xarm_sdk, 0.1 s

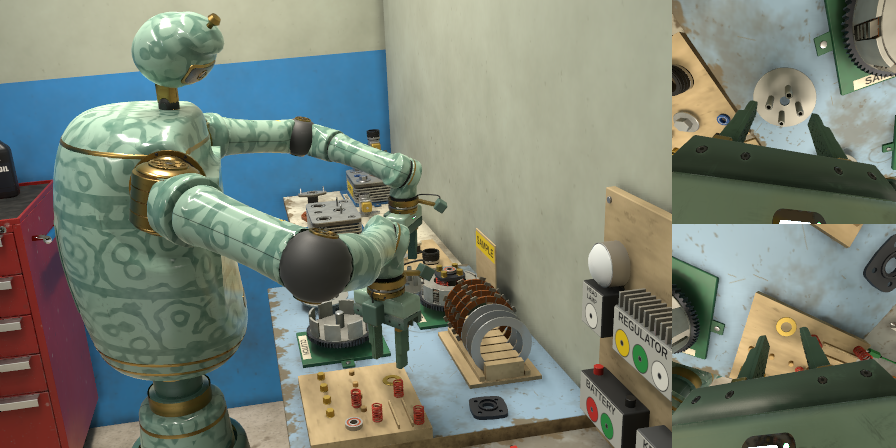R 391 -229 908, 0 2 -100, 61 -79 -1, 44. L 525 213 905, 0 0 -100, -57 -82 0, 72. Base. Camera 186 -1340 1519, 11 94 -31, 99 -14 -7
right.set_servo_cartesian([391.3, -229.2, 908.2, -179.2, -0.6, 37.6])
right.set_gripper_position(340)
left.set_servo_cartesian([524.5, 213.4, 904.7, -179.9, 0.2, -35.0])
left.set_gripper_position(556)
base.move(0.0, 0.0, 0.0)

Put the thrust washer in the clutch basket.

right.set_servo_cartesian([392.3, -232.0, 890.8, -179.3, -0.6, 37.6])
left.set_servo_cartesian([522.2, 212.9, 887.2, -179.9, 0.2, -35.0])
